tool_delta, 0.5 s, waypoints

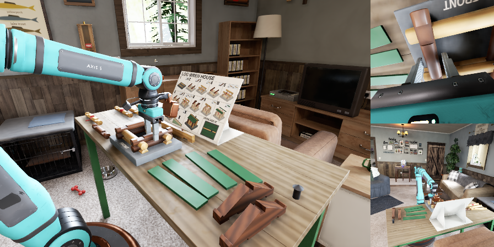R -137 331 717, 0 100 0, -64 0 77, 43. Camera 405, -1 37 93, 100 2 0

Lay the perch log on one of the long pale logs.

R508561455500500479500
